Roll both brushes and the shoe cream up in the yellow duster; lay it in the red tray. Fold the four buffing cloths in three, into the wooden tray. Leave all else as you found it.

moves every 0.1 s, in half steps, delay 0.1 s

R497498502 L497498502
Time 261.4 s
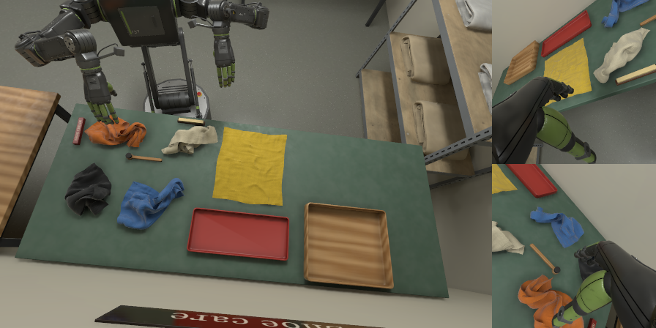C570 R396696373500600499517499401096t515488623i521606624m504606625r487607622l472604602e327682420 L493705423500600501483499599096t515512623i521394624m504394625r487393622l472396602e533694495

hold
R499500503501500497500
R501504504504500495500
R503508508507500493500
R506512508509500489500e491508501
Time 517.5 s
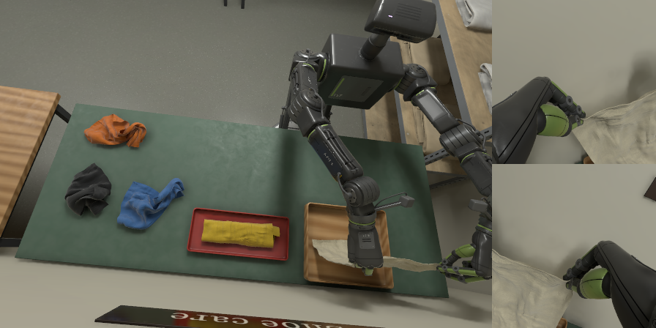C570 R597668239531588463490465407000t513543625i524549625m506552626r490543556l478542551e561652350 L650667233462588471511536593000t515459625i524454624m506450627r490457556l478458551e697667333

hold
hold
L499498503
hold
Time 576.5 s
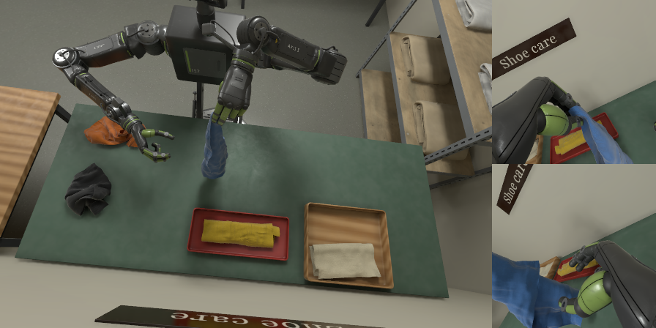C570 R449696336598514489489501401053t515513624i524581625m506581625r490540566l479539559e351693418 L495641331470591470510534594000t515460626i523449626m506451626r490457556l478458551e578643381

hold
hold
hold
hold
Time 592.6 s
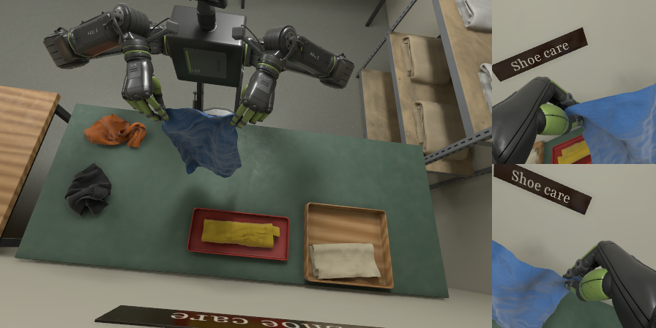C570 R458639332529586458489459410000t516542624i525549625m506545624r490543556l478542551e382647390 L508639327461585464510543590000t516459625i525449626m506455624r490457556l478458551e589652385

hold
hold
hold
hold
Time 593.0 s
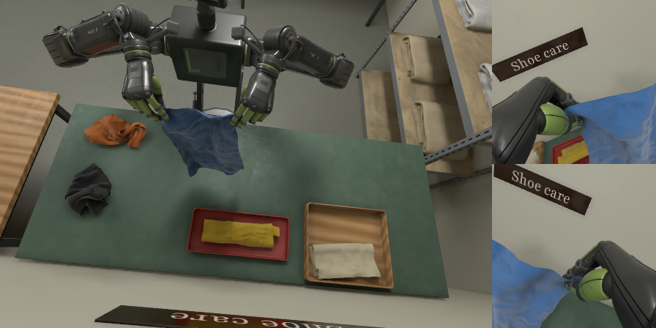C570 R458639332529585457490458410000t516542624i525549625m506545624r490543556l478542551e382647390 L507639327461585464510543590000t516459625i525449626m506455624r490457556l478458551e589652385

L498498504
hold
hold
hold
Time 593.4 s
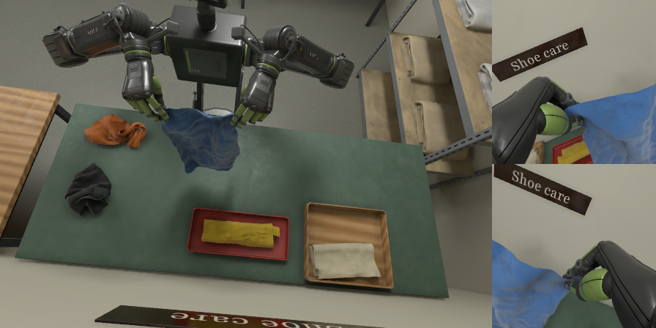C570 R458639332529585457490458410000t516542624i525549625m506545624r490543556l478542551e382647390 L507639327461585464510543590000t516459625i525449626m506455624r490457556l478458551e589652385

hold
hold
hold
hold
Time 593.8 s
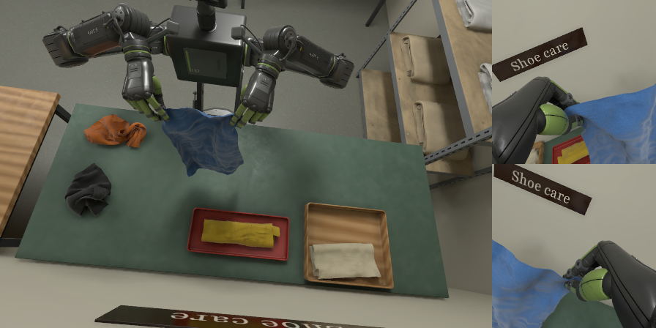C570 R458639332529585457490458410000t516542624i525549625m506545624r490543556l478542551e382647390 L507639327461585464510543590000t516459625i525449626m506455624r490457556l478458551e589652385

hold
hold
hold
hold
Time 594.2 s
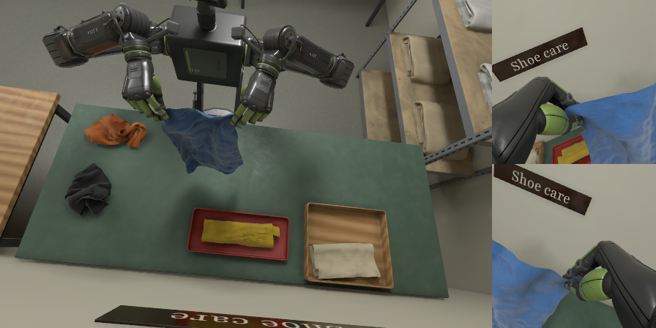C570 R458639332529585457490458410000t516542624i525549625m506545624r490543556l478542551e382647390 L507639327461585464510543590000t516459625i525449626m506455624r490457556l478458551e589652385

hold
hold
hold
hold
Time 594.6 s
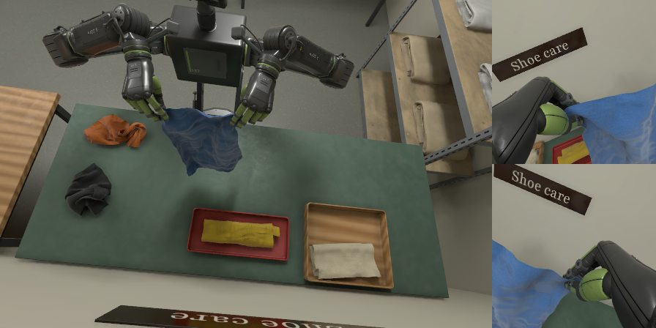C570 R458639332529585457490458410000t516542624i525549625m506545624r490543556l478542551e382647390 L507639327461585464510543590000t516459625i525449626m506455624r490457556l478458551e589652385

hold
hold
hold
hold
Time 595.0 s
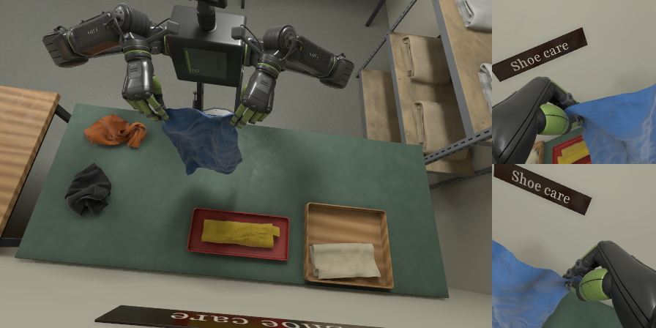C570 R458639332529585457490458410000t516542624i525549625m506545624r490543556l478542551e382647390 L507639327461585464510543590000t516459625i525449626m506455624r490457556l478458551e589652385

hold
hold
hold
hold
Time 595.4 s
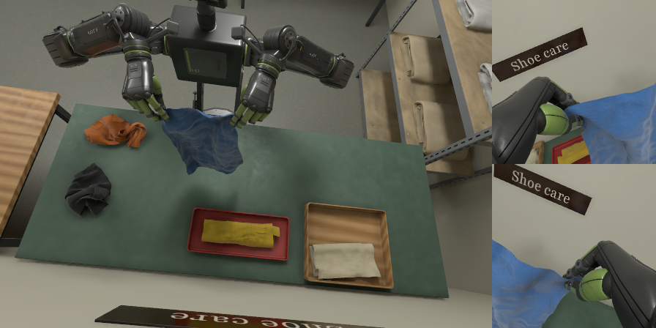C570 R458639332529585457490458410000t516542624i525549625m506545624r490543556l478542551e382647390 L507639327461585464510543590000t516459625i525449626m506455624r490457556l478458551e589652385

hold
hold
hold
hold
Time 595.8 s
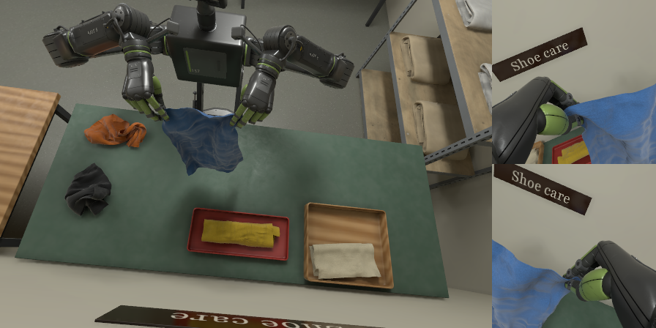C570 R458639332529585457490458410000t516542624i525549625m506545624r490543556l478542551e382647390 L507639327461585464510543590000t516459625i525449626m506455624r490457556l478458551e589652385

hold
hold
hold
hold
